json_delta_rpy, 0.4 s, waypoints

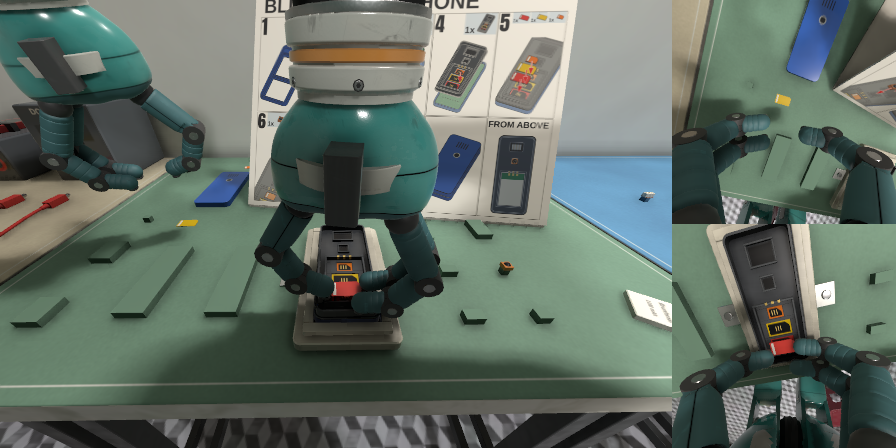R 318 54 28, 0 0 -100, 14 -99 0, 17, tips 0 -19 130, 12 17 131, -12 13 129. L 378 293 76, 19 4 -98, 56 -82 8, 27, tips 0 23 129, 12 -22 131, -12 -21 130. Base. Head 17 34. Camera 192 25 188, 79 24 -56, 29 -96 0

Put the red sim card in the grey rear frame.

{"right": {"position": {"x": -0.3, "y": -0.3, "z": -0.1}, "grip": 0.15, "thumb": {"thumb_x": 0.0, "thumb_y": -2.0, "thumb_z": 0.0}, "index": {"index_x": 0.0, "index_y": 2.0, "index_z": 0.0}, "middle": {"middle_x": 0.0, "middle_y": 2.0, "middle_z": 0.0}}, "left": {"position": {"x": 0.1, "y": -0.1, "z": 0.2}, "rotation": {"roll": 0.0, "pitch": 0.0, "yaw": -0.1}, "thumb": {"thumb_x": 0.0, "thumb_y": 0.1, "thumb_z": -0.1}, "index": {"index_x": 0.0, "index_y": -0.5, "index_z": -0.5}, "middle": {"middle_x": 0.0, "middle_y": 0.2, "middle_z": 0.0}}, "base": {"forward": 0.0, "left": -0.1, "turn_left": 0.0}}
